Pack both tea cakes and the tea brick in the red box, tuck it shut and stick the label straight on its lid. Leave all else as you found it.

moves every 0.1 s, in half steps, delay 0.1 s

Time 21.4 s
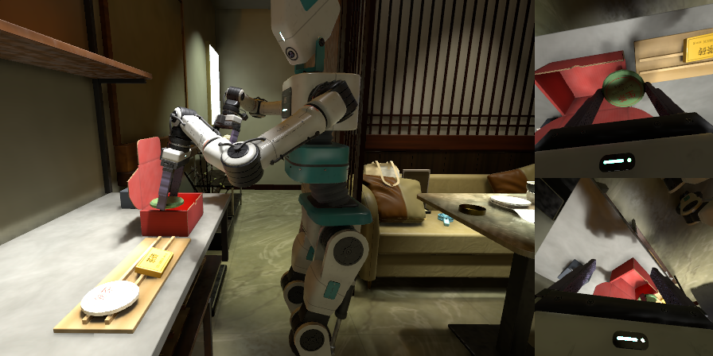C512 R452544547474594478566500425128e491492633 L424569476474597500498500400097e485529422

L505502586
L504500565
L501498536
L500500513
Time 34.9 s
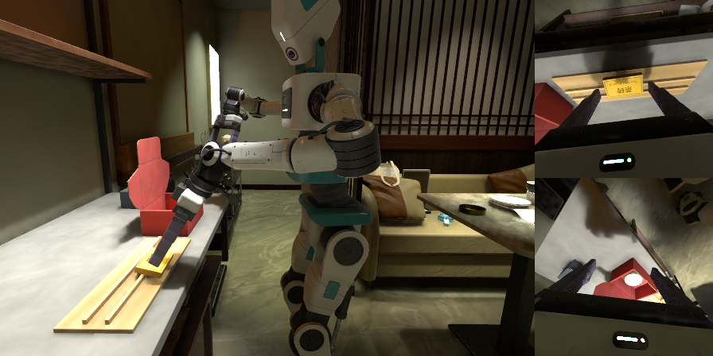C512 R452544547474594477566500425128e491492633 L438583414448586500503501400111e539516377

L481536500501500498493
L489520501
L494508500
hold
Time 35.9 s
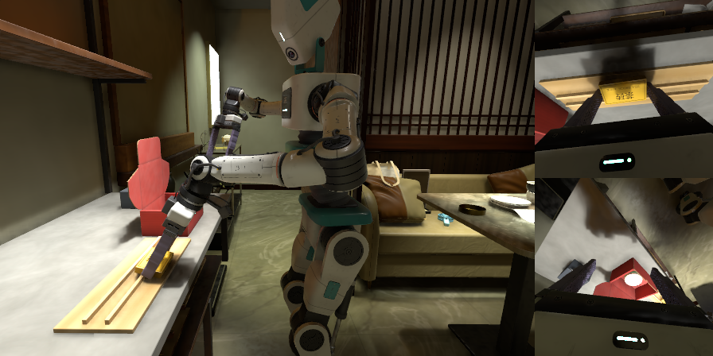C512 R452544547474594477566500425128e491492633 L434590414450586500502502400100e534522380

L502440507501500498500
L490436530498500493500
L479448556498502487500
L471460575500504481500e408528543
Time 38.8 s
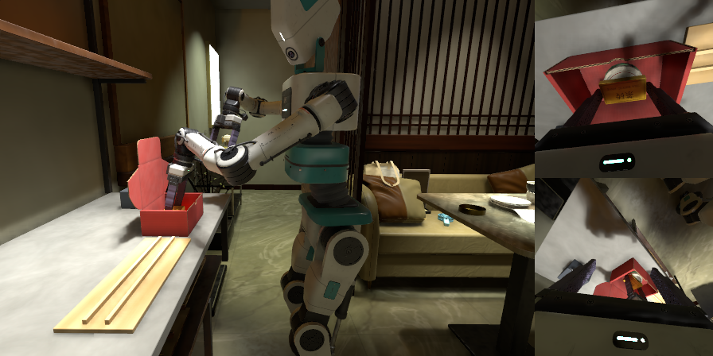C512 R452544547474594477566500425128e491492633 L420585494474597500499500400113e483533436

L501502498
hold
hold
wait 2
R492500497503496499500 L511470497
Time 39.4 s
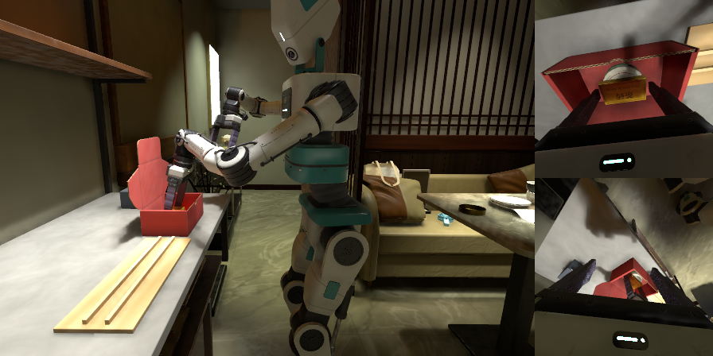C512 R452544547474594477566500425128e491492633 L420586494474597501499500400114e483533435

R485498495503492499460 L523438495500500500460
R480494491504490499460 L525424489500506500460
R476492490505488497460 L521424480501512503460
R470492490505484497500 L511438466503522503460
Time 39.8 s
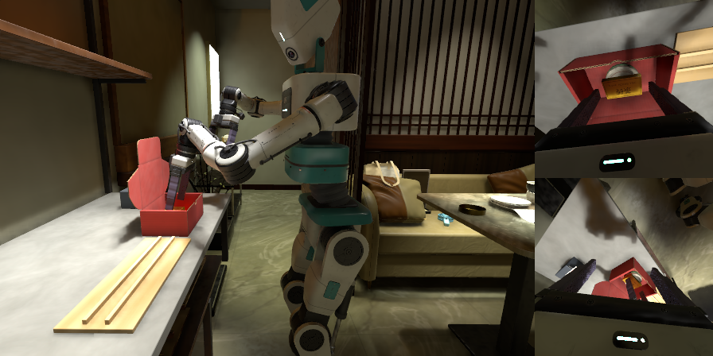C512 R449543546476595478569501428128e489492631 L423575493474596501497500400106e482531433

R467492491507482498460 L501454454505530504460
R467490491507484498460 L494462448505536504460
R465488491507484498460 L492464447505538504460
R465488492508482496466e473486472 L494464448504536506473
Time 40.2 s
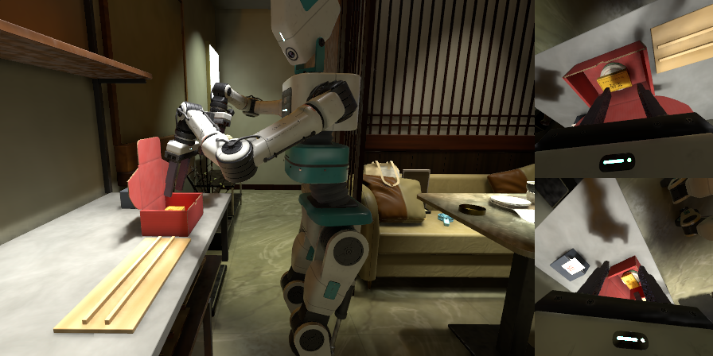C512 R442542544481596480578502437058e483491626 L424563484471595510476503403051e485527420

R465490492507482498500 L494464448504536506500
R467490491507484498500 L494464448504538506500
R467490491507484498500 L494464448505538504500
R465488492507482498500 L495464446507536504500
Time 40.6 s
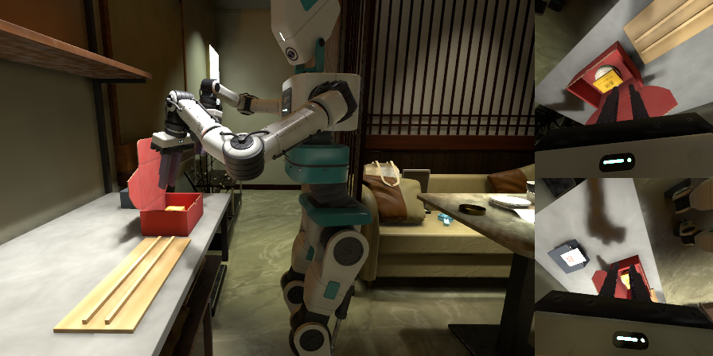C512 R435539542486598483586503449024e477489620 L423555472472593522449505414024e490523408

R465488492507482498500 L495464446506536506500
R467490491507484498500 L495464446504538506500
R467490491507484498500 L494464448504538506500
R465490491507482498500 L492468453504536506500
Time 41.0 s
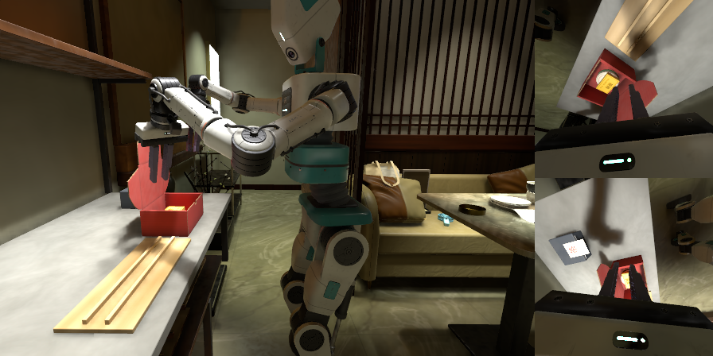C512 R427537540490599486592504461024e472487612 L422547460476591534427506432024e494519400

R464492488507482498500 L487472458504536506500
R465494486509482499500 L480478466504538506500
R463496484509482499500 L473484474504538506500
R462498481507482498500 L465490484504538506500
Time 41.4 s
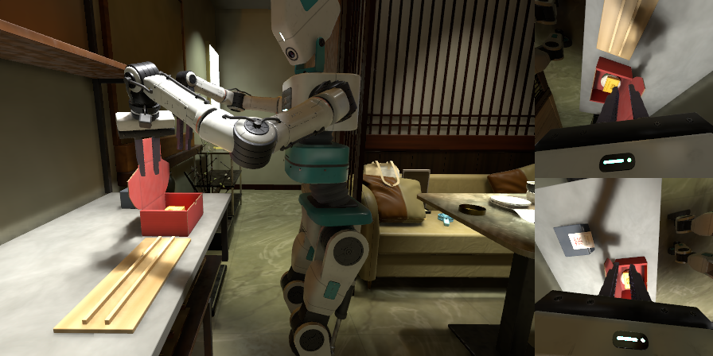C512 R419535538494599491597504474024e467485603 L419541450483589543411505456024e494515399

R461500479507480498500 L461494491504536508500
R459500478508480496500 L455498496504536508500
R459500478507482498500 L453502497504536506500
R466502480506484500500 L460504499504530506500
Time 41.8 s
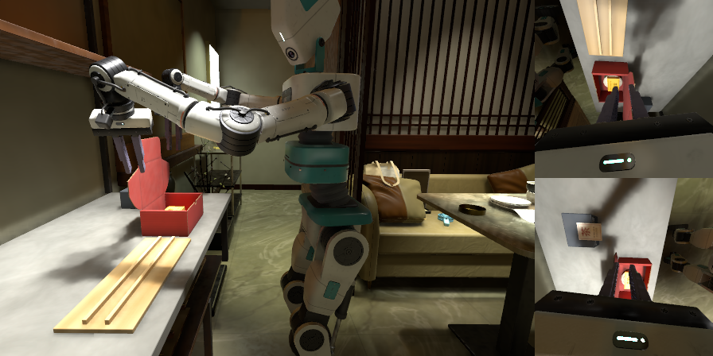C512 R410534532498600497600501491024e461483586 L410539448495586551401502486024e482506410

R475502485506488500500 L470502501503522505500
R486500491 L484500499501512504500
R495500496502498501500 L492500497499504502500
hold
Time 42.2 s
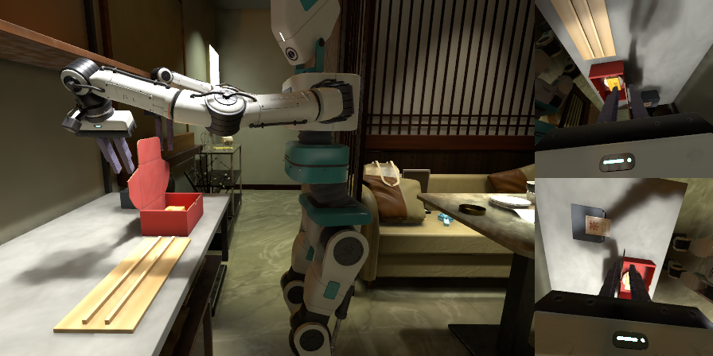C512 R405535530499600500600501498024e461482579 L404539448500584554400499501024e477500417

hold
hold
R499518496e503502505 L501518511
R498538493 L499536523
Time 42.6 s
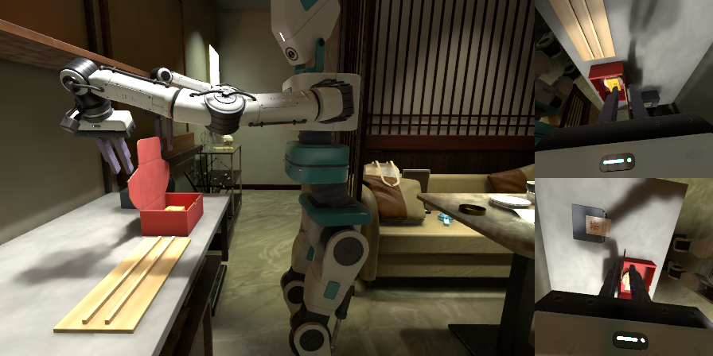C512 R405535530499600501600501499024e460482579 L404539448500585553400499501024e477499418

R498544493 L500544525
R501542492 L500540525
R501540492 L501536523
R501538492498500499493 L499534523500500500493
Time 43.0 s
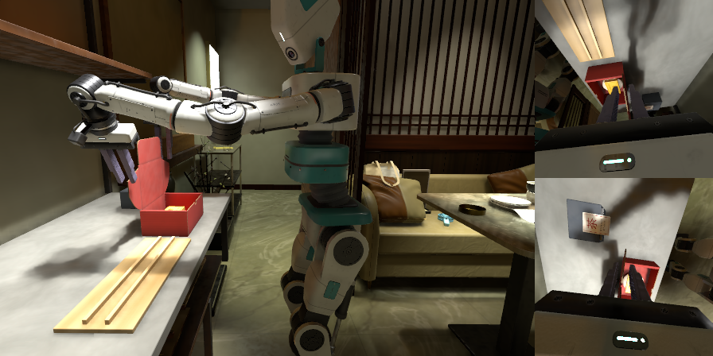C512 R405543528499600501600501499024e460486579 L404548453500585553400499501024e478506418

R499526496 L499524515
R499510497 L500510506
L501502503
R500500500 L500500500500500500493
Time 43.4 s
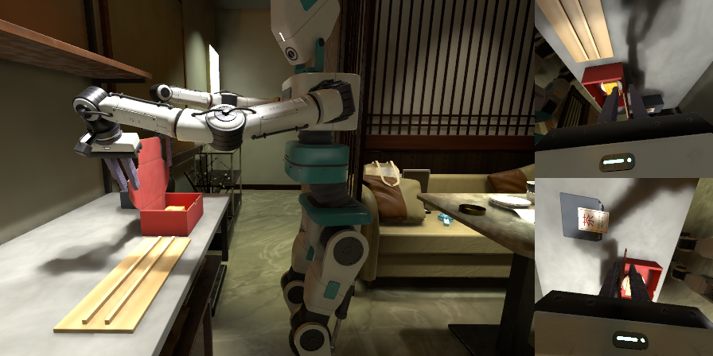C512 R405549527499600500600501499018e460489579 L404553456500585553400499501017e478509419

R500500500500500500493
L500500500500500500496
R500500500500500500497
L500500500500500500497
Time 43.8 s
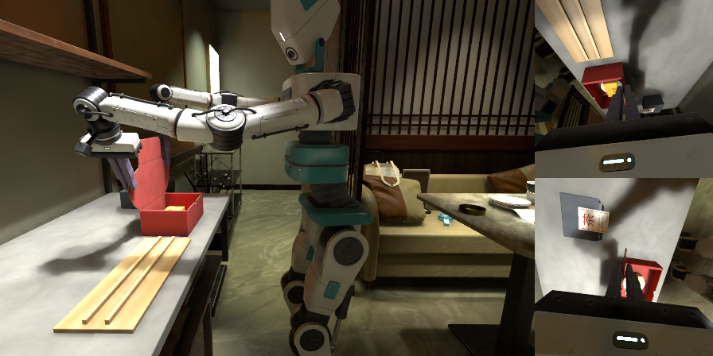C512 R405549527499600500600501499010e460489579 L404553456500585553400499501006e478509419

R500500500500500500497
hold
hold
R504500499500512500500 L506500502500488500497
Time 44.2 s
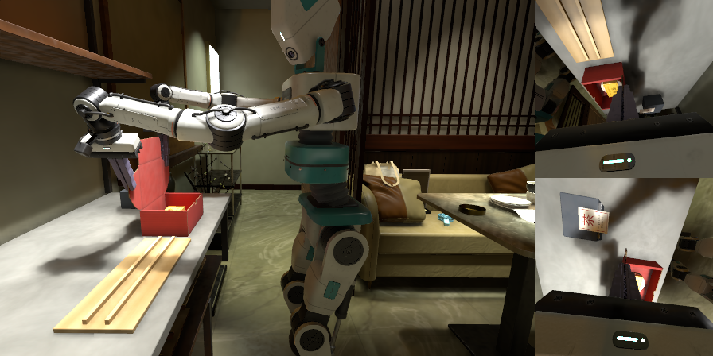C512 R405549527499600500600501499002e460489579 L404553456500585553400499501002e478509419

R507500498500524500500 L510500501500476500500
R509500497499532502504 L516500503500468500500e543538447
R509500497500536500500 L518500504500464500504
R509500497500536500500 L519500506500464500500
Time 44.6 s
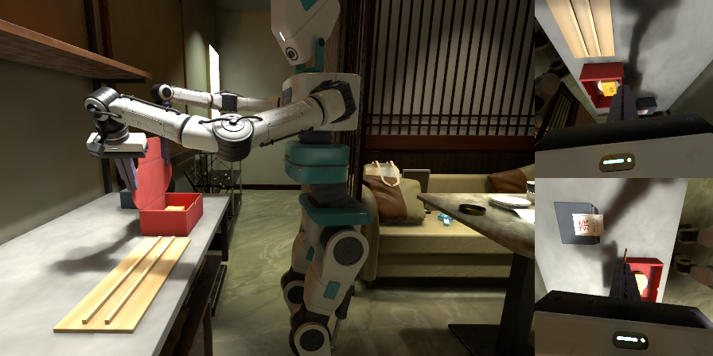C512 R406549527499600500599501483002e460489580 L406553456491585552401499485002e484515411

R510500495500538500500e499494502 L517500506502464501500
R512500496500538500500 L516500508503464499500
R510500495500538500500 L516500509501464498500
R508500494501538498500 L515500511501464498500
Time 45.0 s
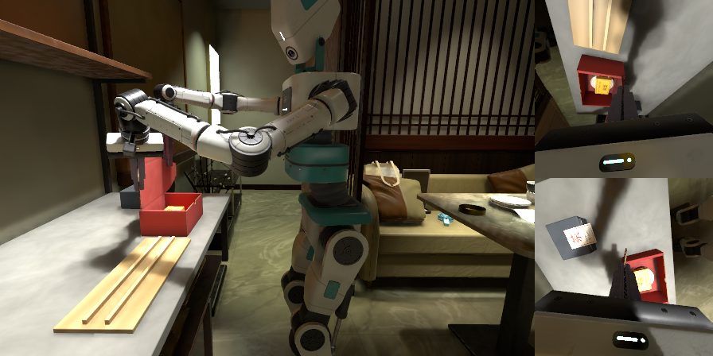C512 R409549526498600500590502456002e460489581 L410553458476584548409498458002e493521403

R509500492501538498500 L515500511501464498500
R511500493500536500500 L515500511503466499500
R509500492498536499500 L515500513503466499500
R508500490498538499500 L512500515501464498500
